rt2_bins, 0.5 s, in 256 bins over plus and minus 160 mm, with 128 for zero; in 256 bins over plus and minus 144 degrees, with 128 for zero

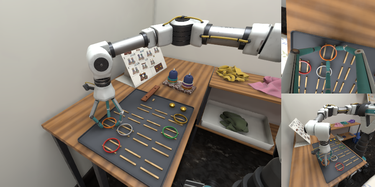R 622 75 19, 0 0 -100, -29 -96 0, 60, tips 0 -36 199, 32 19 199, -32 18 199. Camera 270 389 485, 42 -71 -56, -85 -52 1

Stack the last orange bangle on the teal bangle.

0 123 104 159 128 128 128 190 128 128 128 128 128 128 128 128 128
